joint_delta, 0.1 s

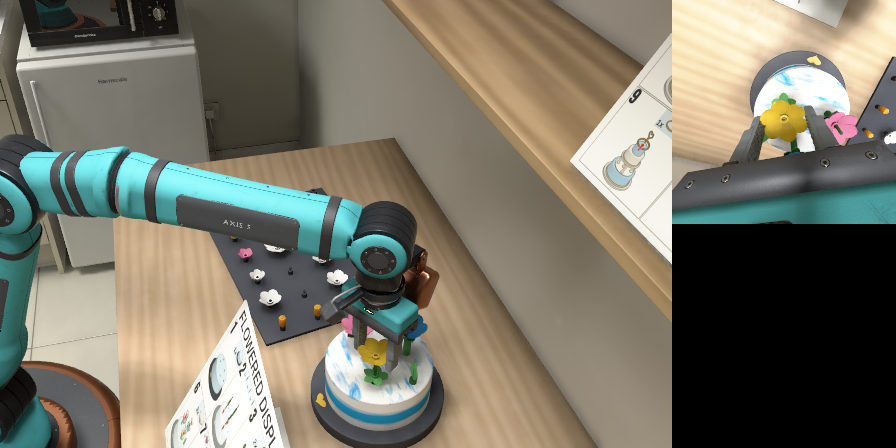R joints 16 17 78 0 85 -60, 799 -216 164, 0 0 -100, -68 73 0, 52. Camera 670 -948 982, 7 79 -61, 100 -8 1

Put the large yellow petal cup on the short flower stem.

R501501502500497499497
